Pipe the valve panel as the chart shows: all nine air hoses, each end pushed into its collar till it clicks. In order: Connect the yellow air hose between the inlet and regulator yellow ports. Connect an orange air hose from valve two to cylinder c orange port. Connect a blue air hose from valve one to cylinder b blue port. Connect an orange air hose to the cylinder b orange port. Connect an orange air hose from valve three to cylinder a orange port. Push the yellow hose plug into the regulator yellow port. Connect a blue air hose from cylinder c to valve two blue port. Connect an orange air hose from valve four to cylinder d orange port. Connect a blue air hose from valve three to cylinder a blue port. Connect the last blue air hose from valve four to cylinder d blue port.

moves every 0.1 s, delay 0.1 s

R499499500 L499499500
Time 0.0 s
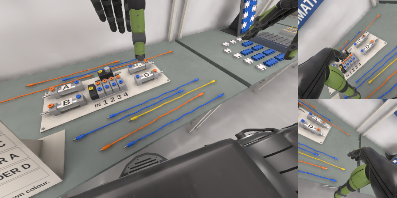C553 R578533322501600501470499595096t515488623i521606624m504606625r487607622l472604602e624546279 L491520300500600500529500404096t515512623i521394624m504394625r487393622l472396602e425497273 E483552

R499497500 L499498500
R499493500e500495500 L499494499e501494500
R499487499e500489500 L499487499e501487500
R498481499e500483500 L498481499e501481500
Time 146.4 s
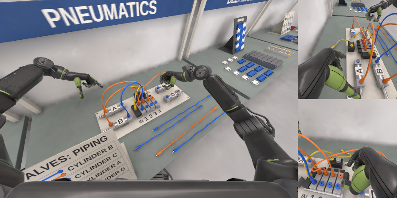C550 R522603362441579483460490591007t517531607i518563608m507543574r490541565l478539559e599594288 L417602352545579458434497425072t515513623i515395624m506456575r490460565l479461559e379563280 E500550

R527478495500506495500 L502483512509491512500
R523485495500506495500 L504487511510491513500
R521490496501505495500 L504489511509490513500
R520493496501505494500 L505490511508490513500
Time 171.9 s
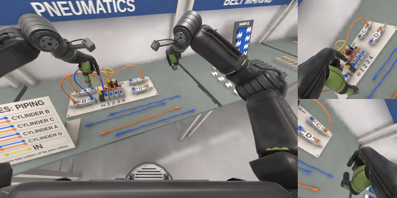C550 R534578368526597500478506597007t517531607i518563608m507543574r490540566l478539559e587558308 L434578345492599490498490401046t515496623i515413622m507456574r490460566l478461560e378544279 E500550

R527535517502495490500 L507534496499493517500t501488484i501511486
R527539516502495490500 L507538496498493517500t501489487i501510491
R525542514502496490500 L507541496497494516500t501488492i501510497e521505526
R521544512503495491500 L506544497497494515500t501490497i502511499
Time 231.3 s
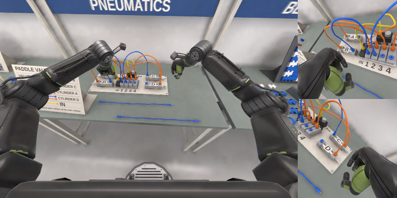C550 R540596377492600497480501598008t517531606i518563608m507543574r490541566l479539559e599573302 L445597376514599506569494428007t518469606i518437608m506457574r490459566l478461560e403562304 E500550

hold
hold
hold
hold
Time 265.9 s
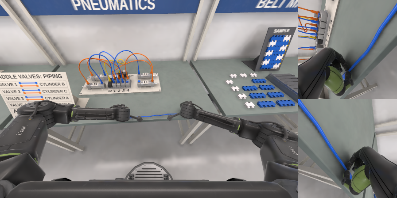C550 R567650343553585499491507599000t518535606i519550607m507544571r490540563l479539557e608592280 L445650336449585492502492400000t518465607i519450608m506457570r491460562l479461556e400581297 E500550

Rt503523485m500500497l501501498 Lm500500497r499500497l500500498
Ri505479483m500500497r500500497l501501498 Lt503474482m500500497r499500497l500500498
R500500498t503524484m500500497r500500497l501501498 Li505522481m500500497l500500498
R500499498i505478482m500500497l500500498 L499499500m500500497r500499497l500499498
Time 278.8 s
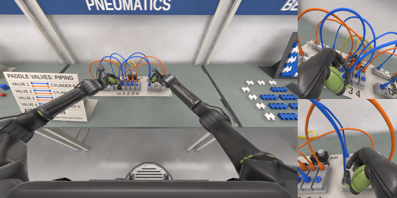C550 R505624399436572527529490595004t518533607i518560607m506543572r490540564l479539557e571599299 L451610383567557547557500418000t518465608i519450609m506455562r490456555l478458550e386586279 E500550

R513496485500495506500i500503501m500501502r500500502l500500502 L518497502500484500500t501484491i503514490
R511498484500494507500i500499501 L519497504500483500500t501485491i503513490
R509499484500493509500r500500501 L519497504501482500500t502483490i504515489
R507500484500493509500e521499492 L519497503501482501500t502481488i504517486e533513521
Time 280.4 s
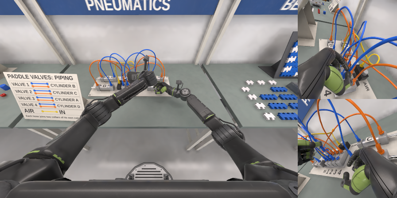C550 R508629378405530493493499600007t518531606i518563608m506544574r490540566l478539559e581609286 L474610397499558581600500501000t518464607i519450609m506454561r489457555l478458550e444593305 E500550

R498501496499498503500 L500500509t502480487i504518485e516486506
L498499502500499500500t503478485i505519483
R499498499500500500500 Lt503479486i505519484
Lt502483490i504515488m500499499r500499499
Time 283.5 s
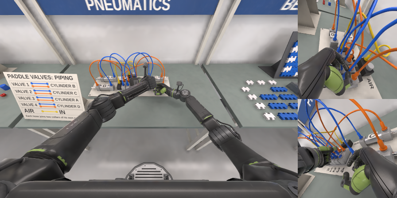C550 R507630377404526490490500599007t518531606i518563608m506544574r490540566l478539559e578611286 L473626402498559581600494507000t518464607i519450609m506454562r490457555l478458550e451588307 E500550

Lt502484491i504515489
Lt502481489i504517487
Lt503479487i505518485
L499501499t503477485i505520483
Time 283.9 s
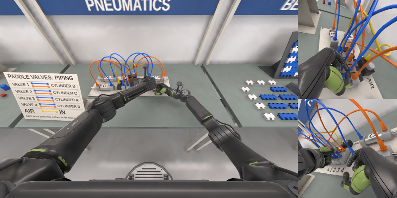C550 R507630377404526490490500599007t518531606i518563608m506544574r490540566l478539559e578611286 L473627402498559581600494507000t518464607i519450608m506454562r490457555l478458550e451588307 E500550

L499501498498500500500t504474482i506522480
L499503497493501499500
L498506496488501499500e502490504
L497508496485501499500e506485507
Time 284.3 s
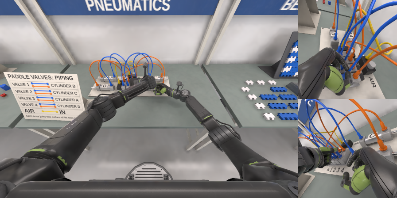C550 R507630377404526490490500599007t518531606i518563608m506544574r490540566l478539559e578611286 L473627401500565576600493506000t518464607i519450608m506454562r490457555l478458550e451586309 E500550

L497509497485501500500e511485506
L499511498490501500500
L498512498495500500500
hold
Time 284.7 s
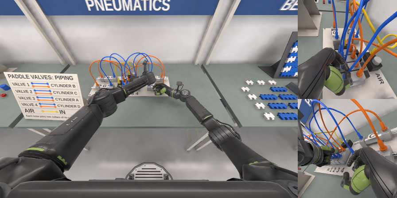C550 R507630378404526490490500599007t518531606i518563608m506544574r490540566l478539559e578611287 L473629401501575567600494506000t518464606i519450608m506454562r490457555l478458550e453582310 E500550

R499499500
hold
hold
L498501499
L498493500
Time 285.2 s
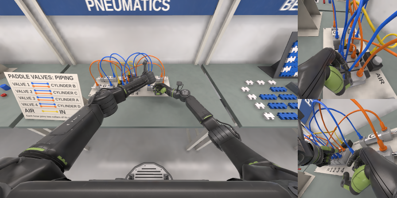C550 R507629378404526490490500599007t518531606i518563608m506544574r490540566l478539559e577611287 L473629401501575566600493506000t518464606i519450608m506454562r490457555l478458550e453581311 E500550

L498494500
hold
Lt503476484i505521482
Lt504475482i506522480
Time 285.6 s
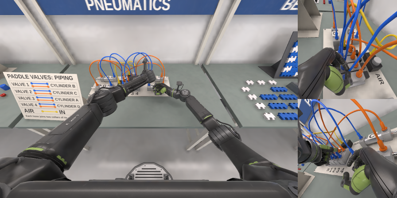C550 R507630377404526490490500599007t518531606i518563608m506544574r490540566l478539559e578611286 L473628400501576565600494506000t518464607i519450608m506454562r490457555l478458550e453581310 E500550

Lt503476484i505521482
Lt503479486i505519484
L499497497t502484490i503513489m500500502r500501502l500501501
R501498497500500499500 L499495495t501496496i501499496m500502507r500502507l501501503
R503496495500499498500 L499492490500501500500t500504499i499489499m500503508r500501507l501502506
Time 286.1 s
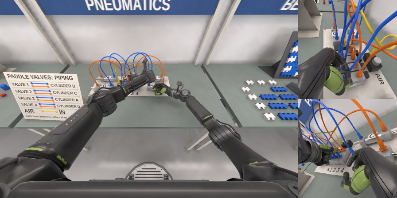C550 R507630377404526490490500599007t518531606i518563608m506544574r490540566l478539559e578611286 L473627400501576565600494506000t518464607i519449609m506455564r490458556l478459551e452581310 E500550

R506493492501499497500 L499488484501502500500t500506499i498488499m500501508r500501508
R510490487501499496500 L499482476501505500500i498489501m500500506r500501505
R514489483501499494500 L497481470502508501500i499496501m500500502l500500502e460502498
R517487481501498493500 L493479467503512501500t500500501m500500502l500500502
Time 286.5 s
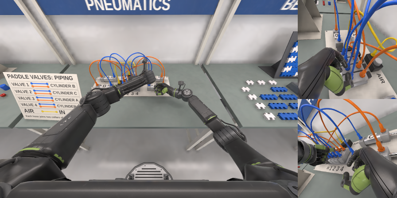C550 R511627373406531489489500599007t518531606i518563608m506544574r490540566l478539559e587609283 L473622393504575567600494501007t517469606i518436608m506457573r490460565l479460556e438582310 E500550

R518486480501498492500 L490480467503515501500i500501500
R519486480501498492500 L485483468503516501500l500500502
R516487482501498493500 L483486472504516501500
R509491488 L488492482502510500500
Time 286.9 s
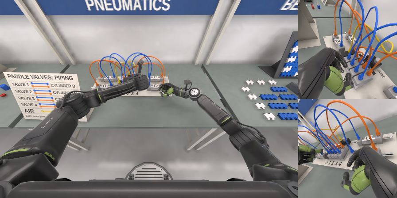C550 R519622366410542488486500599007t518531606i518563608m506544574r490540566l478539559e599603279 L469613380517571569598496480007t517469607i518437608m506457574r490460566l478460559e417583305 E500550

R503496495 L495498493500504500500l501501501
hold
hold
hold
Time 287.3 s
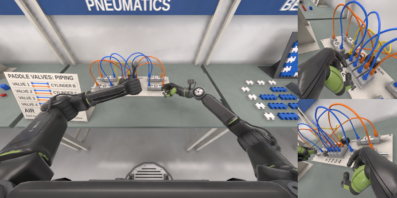C550 R521621364411544487486500599007t518531606i518563608m506544574r490540566l478539559e601602278 L467612378521570568596497474007t517468607i518437608m506457574r490460566l479461560e414583304 E500550

hold
hold
R507493491501499496500t500495500i499505499e512490498 L490494487502507500500t500505500i500496500e478495492
R516487483501499493500t498485502i497516500e523482492 L481490475504513500500t499515502i498484501e457492481
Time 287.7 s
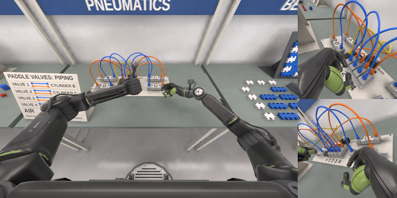C550 R521621363411544487485500599008t518531606i518563608m506544574r490540566l478539559e603601278 L467612377522570568596497472007t517468607i518437608m506457574r490460566l479461560e411582303 E500550

R521483478502499492500t498482511i497524514e527478488 L478488467505516499500t498519510i497476514e451492473
R521483475502498491500t498477517i497532517e525478486 L482488465504516499500t498524516i498467516e455492470
R522483476501497491500t499470513i500525512 L486489466503515499500t501531513i500475512e462492471
R521485479501498492500t501476506 L490490470503513499500i501487503e470491474
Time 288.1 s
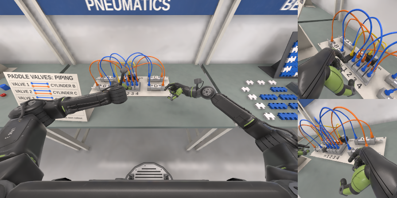C550 R530615354418555486483500599047t516508620i514595624m506544574r490540566l478539559e615591271 L460607364537565566587499451047t516492621i515404624m506457574r490460566l479461560e392578291 E500550

R518488483501498493500t500487501i501506499 L494493475503510500500t499514500i500495499
R513489487501498495500t499495499 L496494481502507500500t498504499
R507493492501499497500t499499500 L498496489
Ri500501500 L499498496500501499500
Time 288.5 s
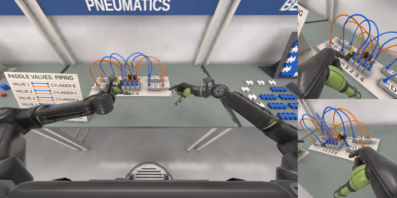C550 R537610348423562485481500598070t516489623i515604624m506544574r490540566l478539559e619586268 L457605355546563563581501441071t516512623i515396624m506457574r490460566l479461560e385576285 E500550

hold
L499499500
hold
hold
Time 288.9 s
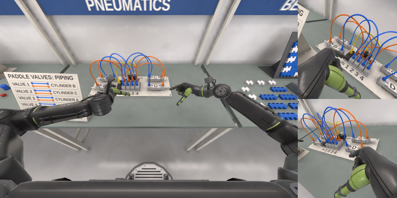C550 R537610348424563485481500598072t515488623i515606624m506544574r490540566l478539559e620585267 L457604354547563562580500440071t515512623i515395623m506457574r490460566l479461560e384576284 E500550

hold
L500499499
hold
hold
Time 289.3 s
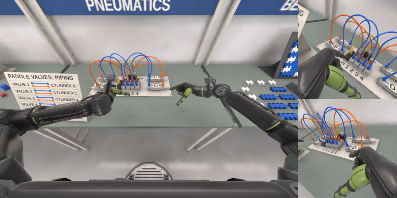C550 R537610348424563485481500598072t515488623i515606624m506544574r490540566l478539559e620585267 L457604354547563562580500440071t515512623i515395623m506457574r490460566l479461560e384576284 E500550

hold
hold
hold
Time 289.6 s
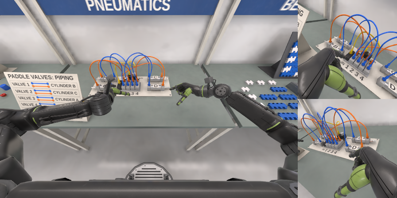C550 R537610348424563485481500598072t515488623i515606624m506544574r490540566l478539559e620585267 L457604354547563562580500440071t515512623i515395623m506457574r490460566l479461560e384576284 E500550

hold
hold
hold
hold
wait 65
done
